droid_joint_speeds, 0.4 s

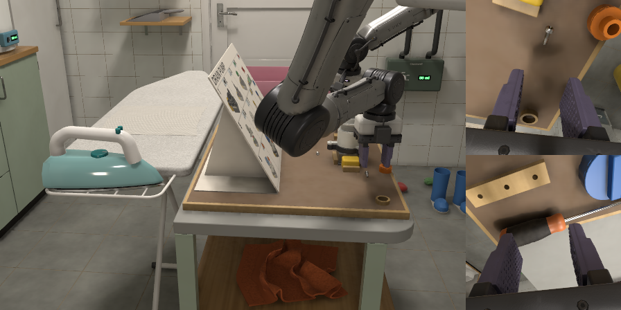R joints 61 44 -101 91 -124 60 -66, 494 -275 108, 14 -7 -99, 80 60 6, 50. L joints 23 8 -83 99 24 -94 45, 235 -68 75, 0 0 -100, -63 -77 0, 40. Torso joints 599. Base. Camera -378 854 523, 72 -59 -38, -64 -77 -1

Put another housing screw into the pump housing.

[-0.11, -0.27, 0.32, -0.55, 0.32, 0.19, 0.95, 0.47, 0.00, 0.00, 0.00, 0.00, 0.00, 0.00, 0.00, 0.58, 0.000, 0.000, 0.000, 0.000]
